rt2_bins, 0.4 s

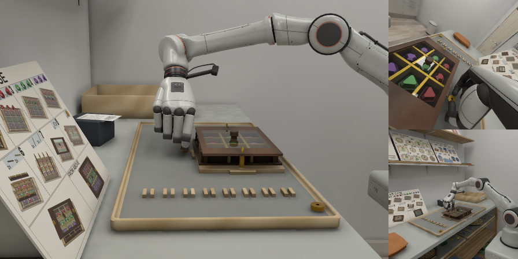R 712 -95 24, 0 2 -100, 2 100 2, 6, tips 25 46 155, 26 83 156, 9 62 99, -14 57 89, -30 56 80. Base. Camera 765 954 332, -7 -97 -23, -100 7 2

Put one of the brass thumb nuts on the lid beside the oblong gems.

0 114 147 174 128 128 128 255 128 128 128 128 127 127 128 128 124 128 129 124 127 129 125 128 128 128
